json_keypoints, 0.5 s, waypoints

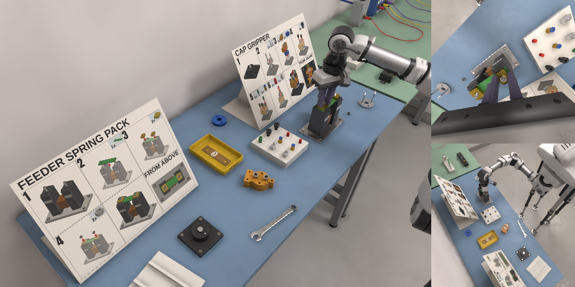R 674 -251 1019, 0 0 -100, 41 91 0, 20. Base. Camera 305 697 1736, 48 -53 -69, -74 -67 0
{"arm": {"points": [674.0, -251.3, 1138.7, 666.0, -269.1, 1018.6, 682.6, -232.5, 1018.8]}, "base": [0.0, 0.0, 0.000]}

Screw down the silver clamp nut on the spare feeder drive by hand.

{"arm": {"points": [674.1, -251.4, 1138.8, 670.1, -260.0, 1018.7, 678.5, -241.7, 1018.8]}}
